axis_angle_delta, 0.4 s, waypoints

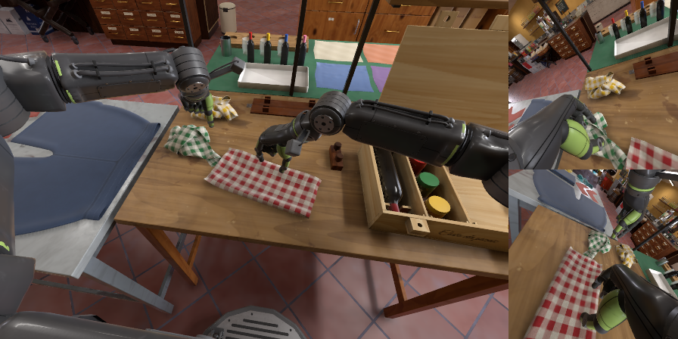R 499 21 82, -3 2 -100, 47 88 0, 32, tips 15 14 124, 15 79 125, 7 43 74, -10 40 66, -21 39 60. L 599 216 134, 4 -8 -100, -86 -51 0, 17, tips 15 -24 125, 15 -69 126, 6 -43 74, -10 -40 66, -21 -39 60. Base. Head 8 50. Camera 100 12 531, 63 9 -77, 14 -99 0

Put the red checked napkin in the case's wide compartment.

right position: -0.2 2.0 -4.9; rotation: -0.04 -0.12 0.99 10.7; gripper: 3.2; thumb: 0.0 0.0 0.0; index: 0.0 0.0 0.0; middle: 0.0 0.0 0.0; ring: 0.0 0.0 0.0; little: 0.0 0.0 0.0
left gripper: 1.7; thumb: 0.0 0.0 0.0; index: 0.0 0.0 0.0; middle: 0.0 -0.1 0.0; ring: 0.0 0.0 0.0; little: -0.1 0.0 -0.1
base: 0.0 0.0 0.0
head: 0.1 0.0
